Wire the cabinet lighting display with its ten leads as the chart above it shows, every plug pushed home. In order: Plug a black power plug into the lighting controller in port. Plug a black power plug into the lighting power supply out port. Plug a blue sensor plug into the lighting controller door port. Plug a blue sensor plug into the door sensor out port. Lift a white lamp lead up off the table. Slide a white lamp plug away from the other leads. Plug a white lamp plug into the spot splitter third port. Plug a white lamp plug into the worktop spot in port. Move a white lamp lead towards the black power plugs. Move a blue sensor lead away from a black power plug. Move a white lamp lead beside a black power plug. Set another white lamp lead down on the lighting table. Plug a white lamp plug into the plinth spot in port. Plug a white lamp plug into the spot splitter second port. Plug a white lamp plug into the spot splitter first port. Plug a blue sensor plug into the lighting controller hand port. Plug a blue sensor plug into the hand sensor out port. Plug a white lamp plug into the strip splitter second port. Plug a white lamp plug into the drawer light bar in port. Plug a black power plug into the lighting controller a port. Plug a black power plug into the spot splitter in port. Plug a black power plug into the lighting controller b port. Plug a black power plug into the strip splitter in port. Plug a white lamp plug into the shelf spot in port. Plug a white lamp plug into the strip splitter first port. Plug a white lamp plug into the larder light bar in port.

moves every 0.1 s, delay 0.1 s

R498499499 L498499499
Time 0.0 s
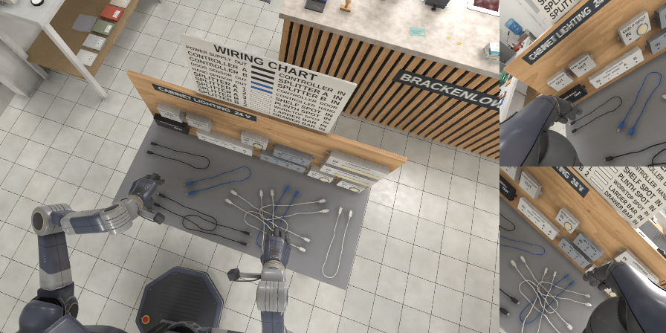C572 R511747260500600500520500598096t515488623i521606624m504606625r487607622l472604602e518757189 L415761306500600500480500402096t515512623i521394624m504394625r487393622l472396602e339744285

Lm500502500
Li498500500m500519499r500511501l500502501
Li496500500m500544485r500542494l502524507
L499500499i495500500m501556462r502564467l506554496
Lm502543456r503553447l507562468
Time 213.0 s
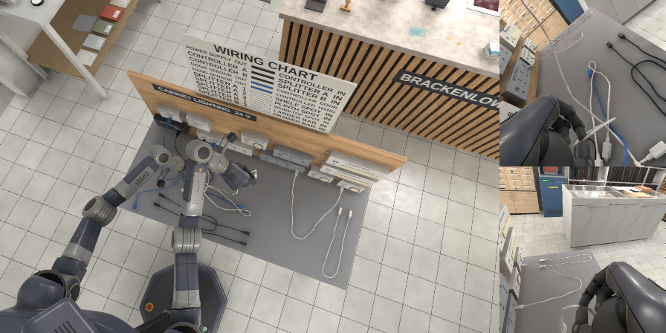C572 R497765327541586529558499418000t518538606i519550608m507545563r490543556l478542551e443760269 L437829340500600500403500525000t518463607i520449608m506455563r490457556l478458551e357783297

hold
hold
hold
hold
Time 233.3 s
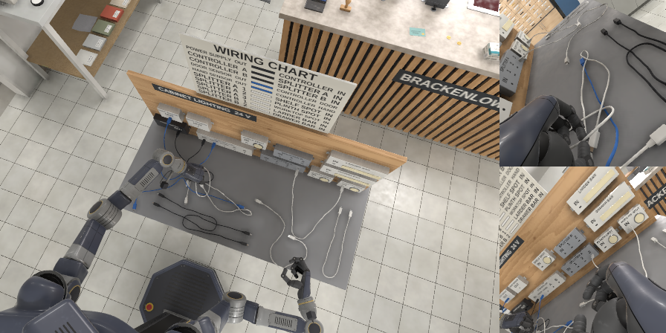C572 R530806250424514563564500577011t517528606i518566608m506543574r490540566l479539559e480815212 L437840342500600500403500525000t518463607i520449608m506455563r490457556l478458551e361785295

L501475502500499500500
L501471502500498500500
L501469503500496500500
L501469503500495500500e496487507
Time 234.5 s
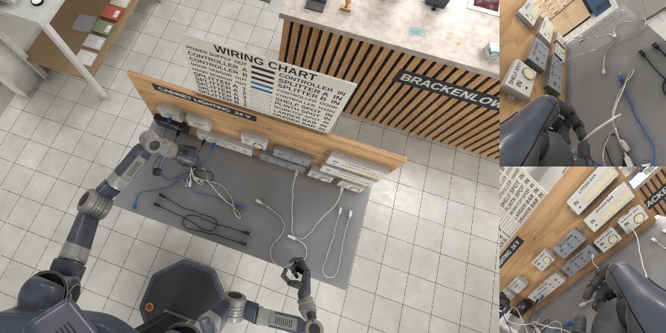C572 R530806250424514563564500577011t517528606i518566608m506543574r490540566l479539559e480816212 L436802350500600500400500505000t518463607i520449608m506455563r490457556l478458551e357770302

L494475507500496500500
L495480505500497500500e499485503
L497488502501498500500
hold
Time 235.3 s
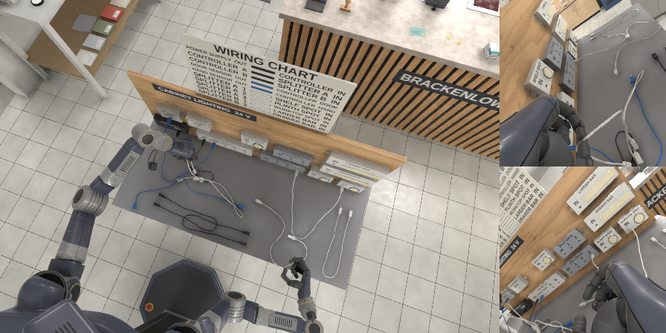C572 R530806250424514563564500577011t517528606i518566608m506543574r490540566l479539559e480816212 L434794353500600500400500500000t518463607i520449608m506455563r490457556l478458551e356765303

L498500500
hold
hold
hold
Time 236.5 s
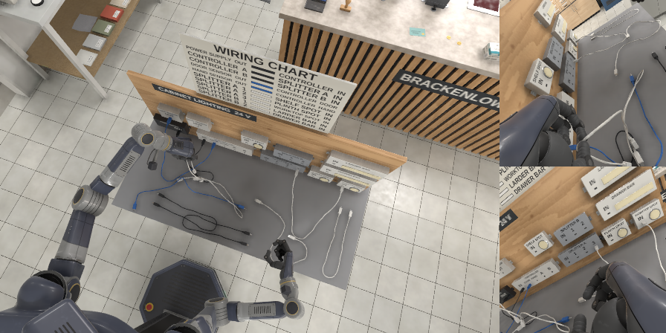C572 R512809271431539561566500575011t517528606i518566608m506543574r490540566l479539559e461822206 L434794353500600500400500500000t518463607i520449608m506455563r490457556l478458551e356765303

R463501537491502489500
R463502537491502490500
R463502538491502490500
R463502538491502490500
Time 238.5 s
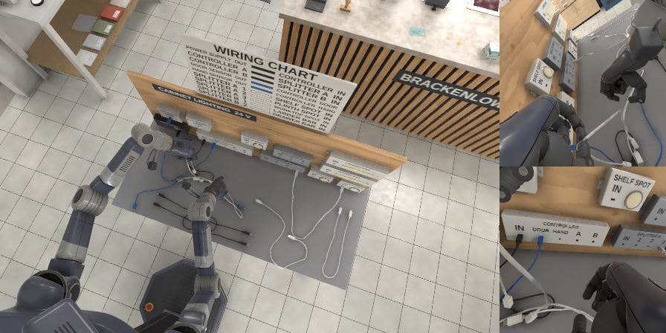C572 R456824332475593527573500569011t517528606i518566608m506543574r490540566l479539559e456815230 L434794353500600500400500500000t518463607i520449608m506455563r490457556l478458551e356765303

R502507503t500503499i500497498m500500499r500500499l500500499
R504515505499499499500t500500501i500499500m500501500r499500500l501500500
R503520505498498499500t500502500i500498500m500500499r500500499
R500519505499498499500t500504499i500496499m500500497r500500497l500500498
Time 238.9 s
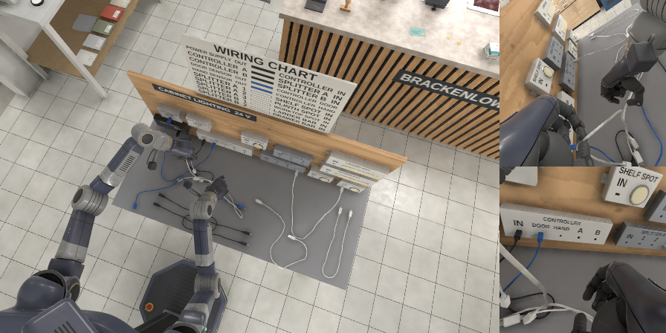C572 R457830334475593525572500570010t517529606i518565608m506544574r490540566l479539559e456815230 L434794353500600500400500500000t518463607i520449608m506455563r490457556l478458551e356765303

R498516504500499499500t500499500i500500501m500500501r500500501l500500501
R497513503500499499500t500499500i500501500r500500501l500500501
Rm500500502
R499501499i500501500m500500501
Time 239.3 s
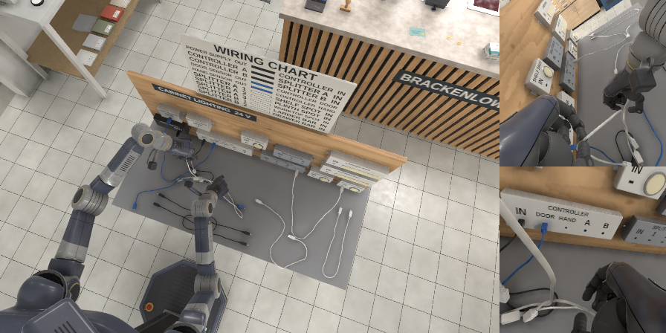C572 R456835336476594524570500571009t517530606i518564608m506543574r490540566l479539560e456815230 L434794353500600500400500500000t518463607i520449608m506455563r490457556l478458551e356765303

hold
Rt500505500i500495500
hold
hold
Ri501495500
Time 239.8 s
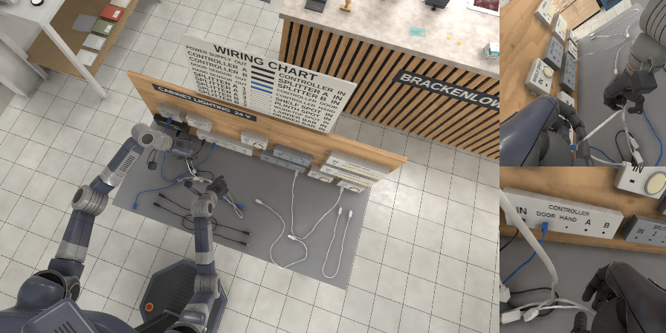C572 R456835336476594524571500571003t517533606i518561608m506543574r490540566l479539560e455815230 L434794353500600500400500500000t518463607i520449608m506455563r490457556l478458551e356765303

Ri501495500
Rt500501500
Rt500502500i500495500
Rt500503500i500495500
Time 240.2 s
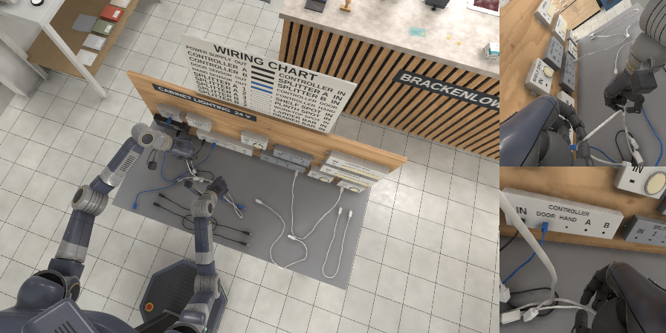C572 R456835336476594524571500571000t517535606i519556608m506543574r490540566l479539560e455815230 L434794353500600500400500500000t518463607i520449608m506455563r490457556l478458551e356765303

Rt500503500i500495500
Rt500503500i501495499
Rt500504500i501495499
Rt500505499i501495498
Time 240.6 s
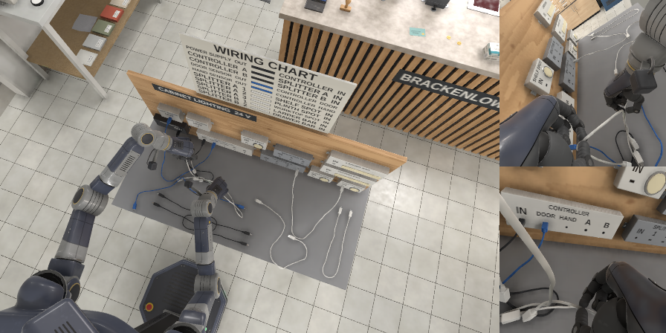C572 R456835336476594524571500571000t518537607i519552608m506543574r490540566l479539560e455815230 L434794353500600500400500500000t518463607i520449608m506455563r490457556l478458551e356765303

Rt500501499i500499499
Rt500504497i500496497m500500499r500500499l500500499
Rt500506496i501494495m500500497r500500497l500500497
Rt501507496i502493495l501500497
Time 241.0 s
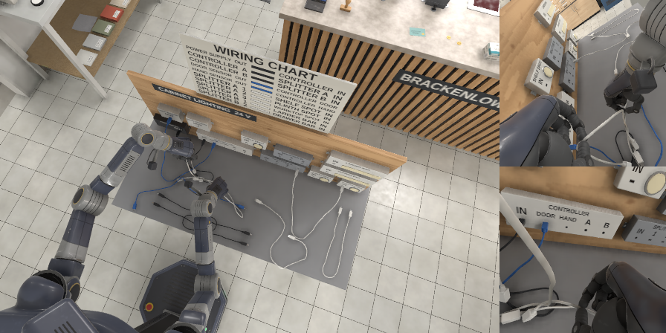C572 R456835336476594524571500571000t518537607i519551608m506543574r490540566l479539559e455815230 L434794353500600500400500500000t518463607i520449608m506455563r490457556l478458551e356765303

Ri501493496m500500497r500500497
Rm500500497r500500497l501501497
Rm500500497
Rm500500497r500500497
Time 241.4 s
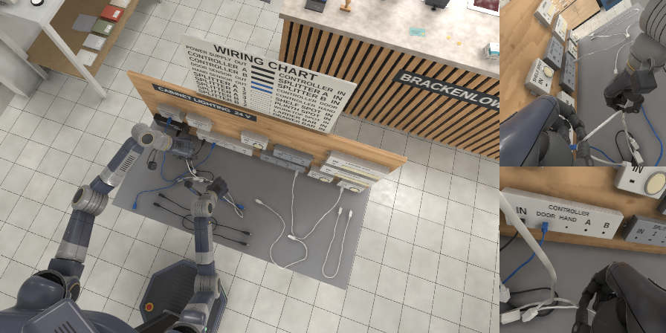C572 R456835336476594524571500571000t518538606i519551608m506543570r490540562l479540555e455815230 L434794353500600500400500500000t518463607i520449608m506455563r490457556l478458551e356765303

Rm500500497r500500497l500500498
Rt500505497i501496497m500500498r500500498
Rt500501499i500502499m500500502r500500502l500500502
Rt500495500i499509500m500498504r499501505l501498503
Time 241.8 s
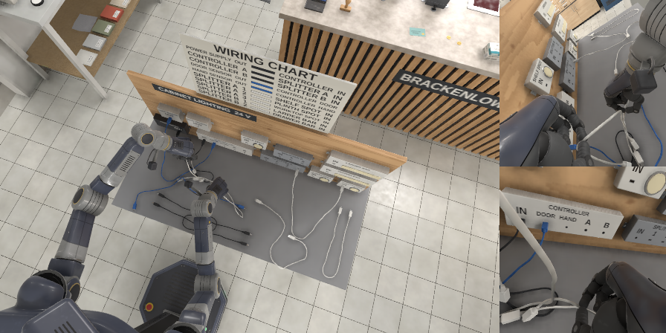C572 R456835336476594524571500571000t518538606i519551608m506543567r491540559l479540554e455815230 L434794353500600500400500500000t518463607i520449608m506455563r490457556l478458551e356765303

Rt500493501i499511500m500500507l500499505
Rt500493500i499510500r500501503
Ri499505500r500500502l500500503
Rt500499500r500500502
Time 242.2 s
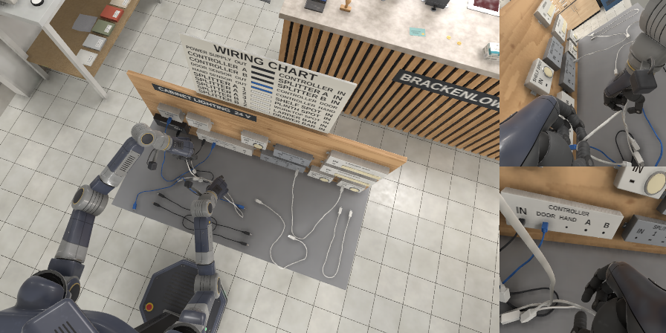C572 R456835336476594524571500571007t518531606i518563607m507543574r490540565l479539559e455815230 L434794353500600500400500500000t518463607i520449608m506455563r490457556l478458551e356765303

hold
R500501499r500500501
R501503500
R501503500t500505500i501495501
hold
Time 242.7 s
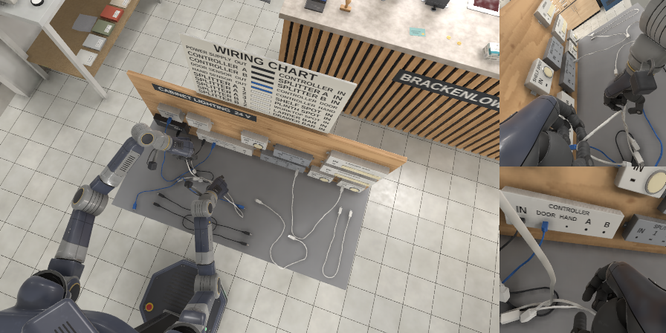C572 R456836336476594524571500571007t518531607i518563608m507543574r490540566l479539560e456815230 L434794353500600500400500500000t518463607i520449608m506455563r490457556l478458551e356765303

R500500498
Ri500494500
Ri500494500
Rt500501500i501494500
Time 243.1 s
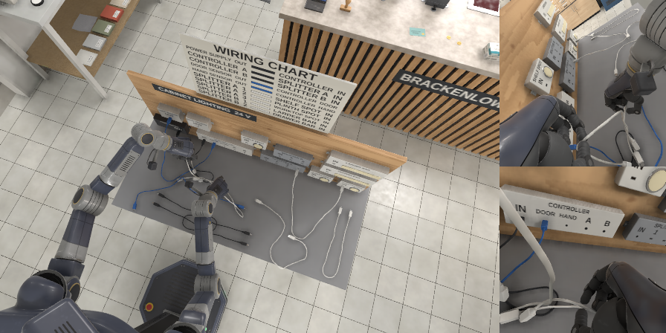C572 R456837336476594524571500571000t518536607i519556609m507543574r490540566l479539560e455815230 L434794353500600500400500500000t518463607i520449608m506455563r490457556l478458551e356765303

Rt500502500i501494499
Rt500503500i501495498
Rt500504500i501495498
Rt500505500
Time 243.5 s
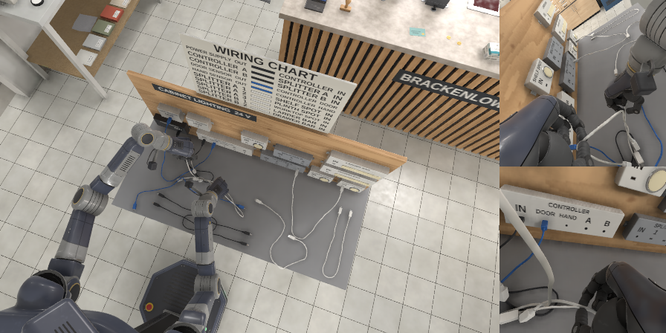C572 R456837336476594524571500571000t518537607i519552609m507543574r490540566l479539560e455815230 L434794353500600500400500500000t518463607i520449608m506455563r490457556l478458551e356765303

Rt500502499i500497498
Rt500504497i500494496m500500498r500500498l500501498
Rt500506496i501492495m500500497r500500497l501500497
Rm500500497
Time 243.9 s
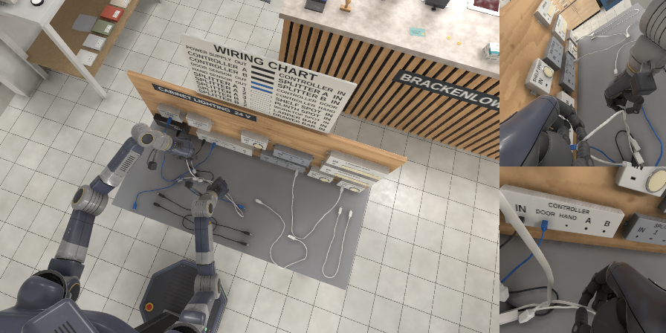C572 R456837336476594524571500571000t518538607i519552609m507543573r490540565l479539559e455815230 L434794353500600500400500500000t518463607i520449608m506455563r490457556l478458551e356765303

R500494500m500500497r500500497l501501497
R500485501m500500497r500500497l501500497
R500476502m500500497
R501470504500501500500m500500497r500500497l500500498
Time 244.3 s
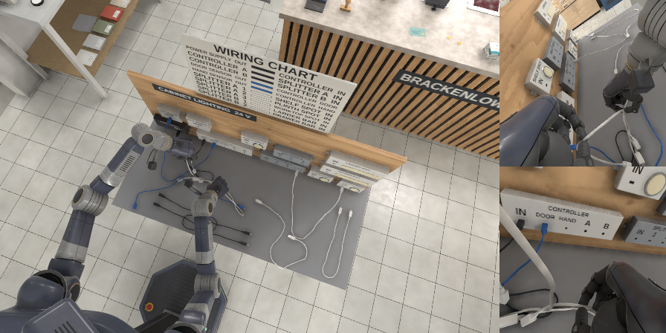C572 R456832337476594524571500571000t518538607i520551609m507544569r490540561l479539555e456814232 L434794353500600500400500500000t518463607i520449608m506455563r490457556l478458551e356765303

R504468506500502500500m500500497l500500498
R507470509500502501500m500500497r500501497
R512474511501502501500m500500497l500501498
R519478512501503501500
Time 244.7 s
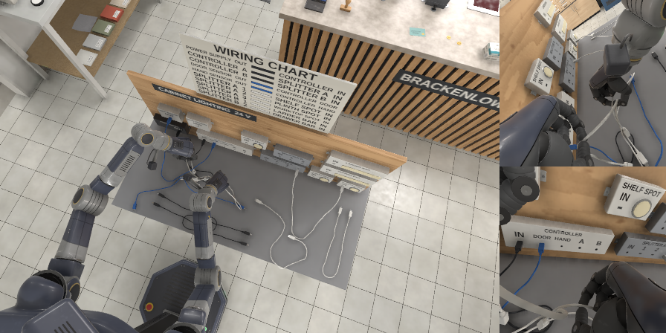C572 R458819341476594526572500569000t518538607i520551609m507544565r490541558l479539553e457809240 L433794353500600500400500500000t518463607i520449608m506455563r490457556l478458551e356765303

R524486507501503501500m500501498r499501498
R528496499501503500500l500501499e512497501
R528502492501503500500m500501499r500501499
R524504490501502501500r500502499
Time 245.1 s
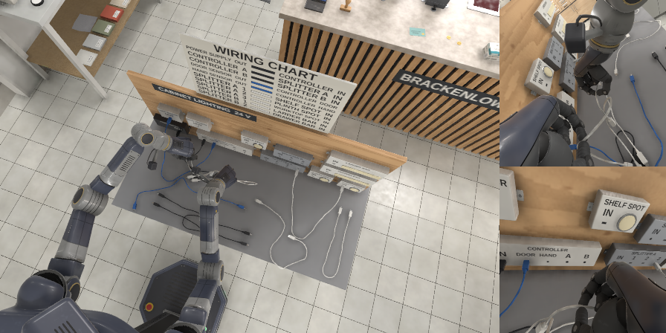C572 R470815343476593528576500566000t518538607i520551609m507545563r490542556l478541551e461807241 L434794353500600500400500500000t518463607i520449608m506455563r490457556l478458551e356765303

R516504492l500501500
R507502495
hold
hold
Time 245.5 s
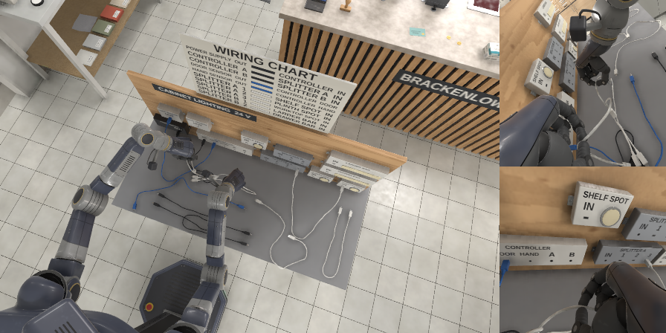C572 R475817340476593528576500565000t518538607i520551609m507545563r490543556l478542551e462808239 L434794353500600500400500500000t518463607i520449608m506455563r490457556l478458551e356765303

hold
hold
hold
hold
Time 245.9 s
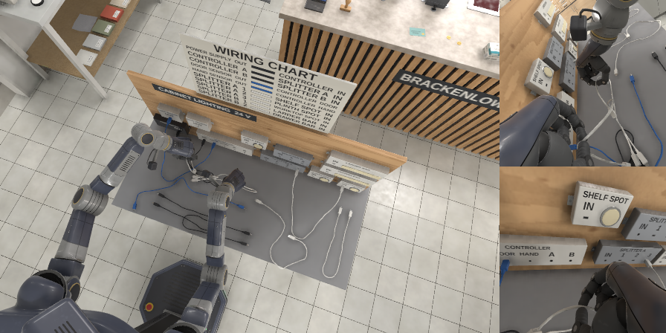C572 R475817340476593528576500565000t518538607i520551609m507545563r490543556l478542551e462808239 L434794353500600500400500500000t518463607i520449608m506455563r490457556l478458551e356765303

hold
hold
hold
hold
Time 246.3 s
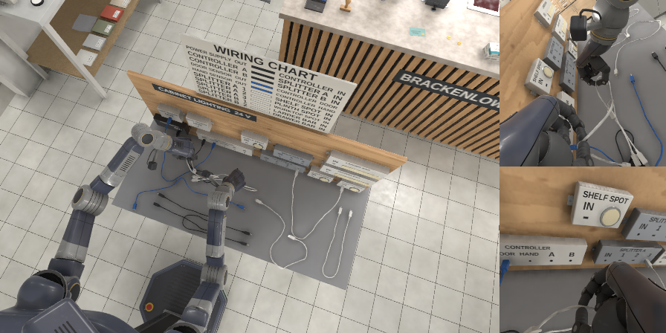C572 R475817340476593528576500565000t518538607i520551609m507545563r490543556l478542551e462808239 L434794353500600500400500500000t518463607i520449608m506455563r490457556l478458551e356765303

hold
hold
hold
hold
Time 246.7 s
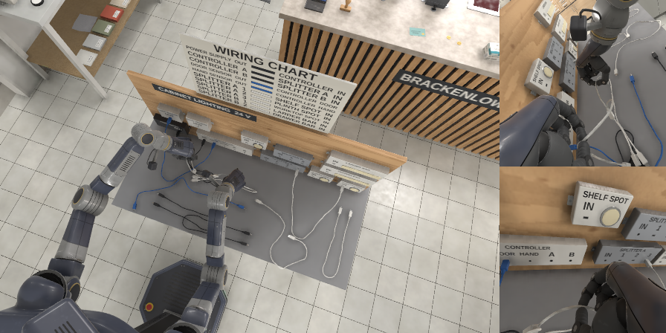C572 R475817340476593528576500565000t518538607i520551609m507545563r490543556l478542551e462808239 L434794353500600500400500500000t518463607i520449608m506455563r490457556l478458551e356765303

hold
hold
hold
hold
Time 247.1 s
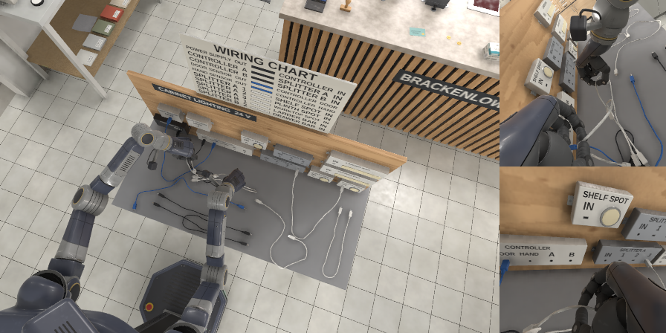C572 R475817340476593528576500565000t518538607i520551609m507545563r490543556l478542551e462808239 L434794353500600500400500500000t518463607i520449608m506455563r490457556l478458551e356765303

hold
hold
hold
hold
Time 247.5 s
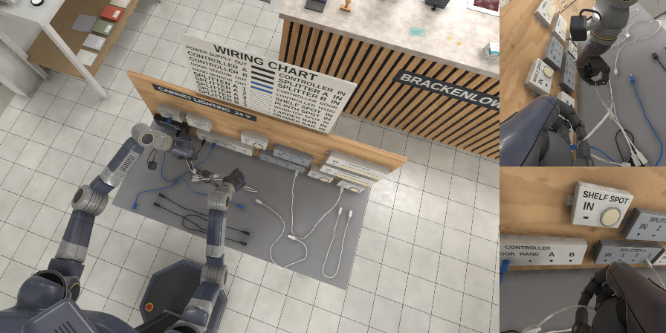C572 R475817340476593528576500565000t518538607i520551609m507545563r490543556l478542551e462808239 L434794353500600500400500500000t518463607i520449608m506455563r490457556l478458551e356765303

hold
hold
hold
hold
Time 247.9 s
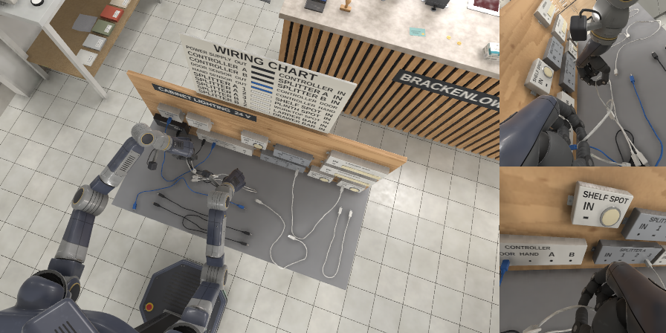C572 R475817340476593528576500565000t518538607i520551609m507545563r490543556l478542551e462808239 L434794353500600500400500500000t518463607i520449608m506455563r490457556l478458551e356765303

R497499506500504500500 L497496487
R493498512500508500500 L495493476
R491497514500509499500 L493492472
R491497514500509499500 L493491472
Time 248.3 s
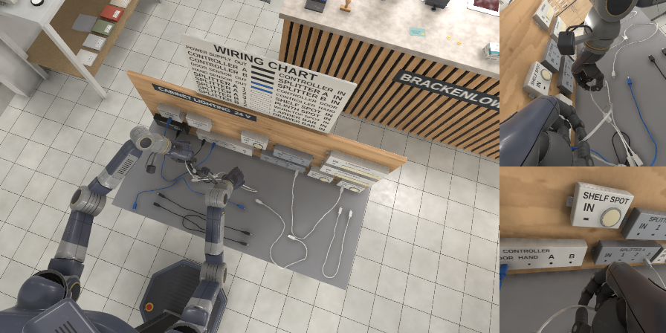C572 R474817344478593530581500559000t518538607i520551609m507545563r490543556l478542551e460805243 L432792347500600501400500500000t518463607i520449608m506455563r490457556l478458551e350769302

R491497514501509500500 L493491472499500500500
R493498512501509500500 L494492472
R496499507500506500500 L495492472
L495492474e491502499
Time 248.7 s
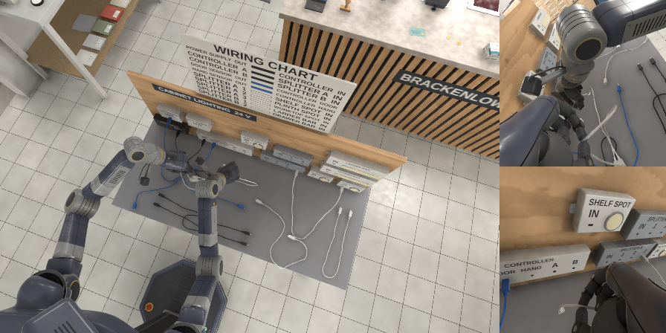C572 R471816350482593533588500548000t518538607i520551609m507545563r490543556l478542551e458801248 L429789335500600500400500500000t518463607i520449608m506455563r490457556l478458551e345773301

L497495483
hold
hold
hold
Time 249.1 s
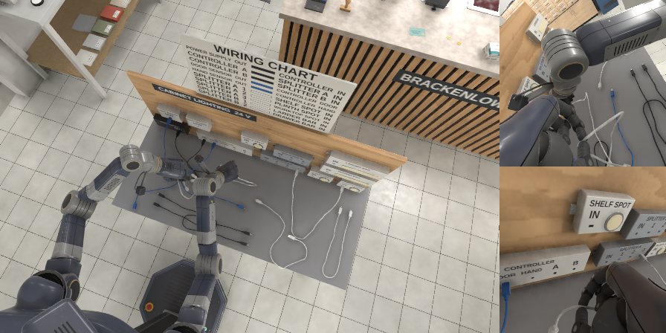C572 R470816350483593533588500547000t518538607i520551609m507545563r490543556l478542551e458801248 L428787329500600500400500500000t518463607i520449608m506455563r490457556l478458551e343773301

R500499499 L500499499
hold
L501498498
hold
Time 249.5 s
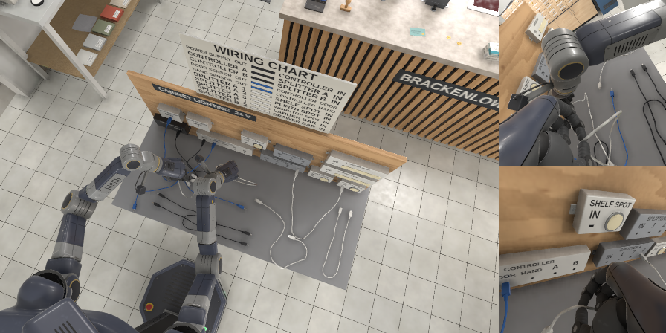C572 R470816351483593533588500547000t518538607i520551609m507545563r490543556l478542551e458801248 L428787330500600500400500500000t518463607i520449608m506455563r490457556l478458551e343773301

hold
hold
hold
hold
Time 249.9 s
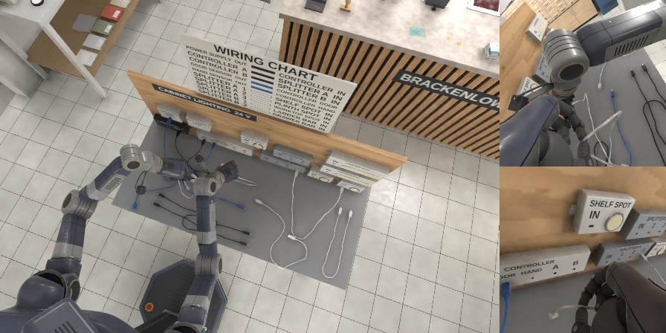C572 R470816351483593533588500547000t518538607i520551609m507545563r490543556l478542551e458801248 L429787330500600500400500500000t518463607i520449608m506455563r490457556l478458551e343772301

hold
hold
hold
hold
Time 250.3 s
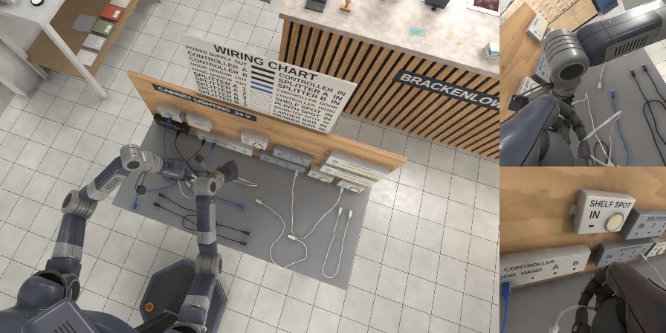C572 R470816351483593533588500547000t518538607i520551609m507545563r490543556l478542551e458801248 L429787330500600500400500500000t518463607i520449608m506455563r490457556l478458551e343772301

hold
hold
hold
hold
